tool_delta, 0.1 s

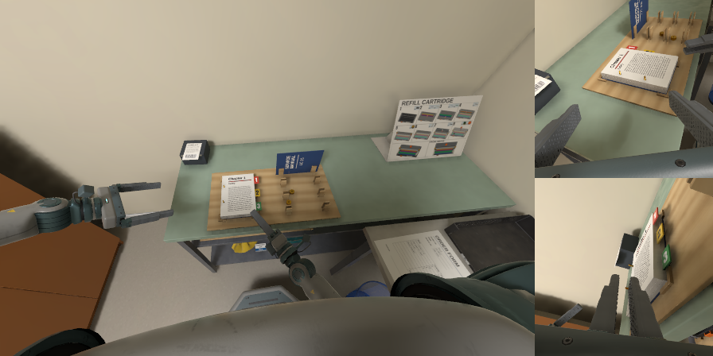R -47 662 322, -62 3 79, 14 99 7, 15. L -369 572 339, 69 53 50, 59 0 -81, 128. Base. Head -8 53. Camera 737, 0 80 60, 100 0 0

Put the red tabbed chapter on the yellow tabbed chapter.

R496434490510487483500 L500500500 B500500500
